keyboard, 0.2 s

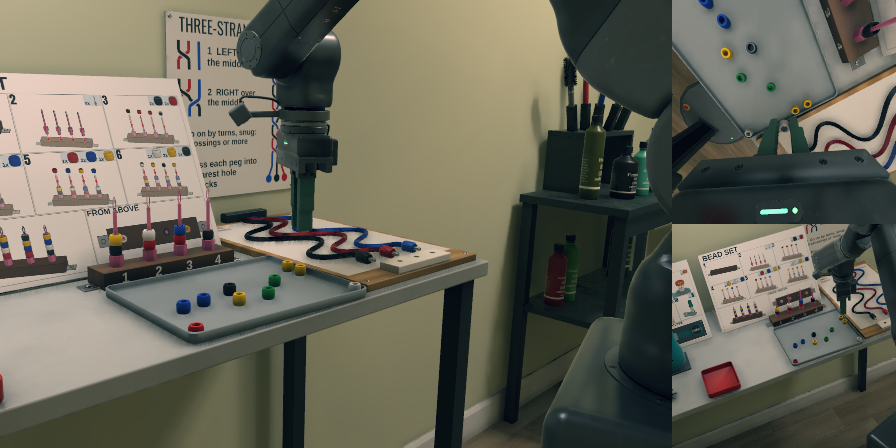R -42 182 896, 0 100 0, -34 0 94, 16. Camera 272, 1 20 98, 100 -3 0

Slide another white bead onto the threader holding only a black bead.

> a32 r27 w18 e11 x3
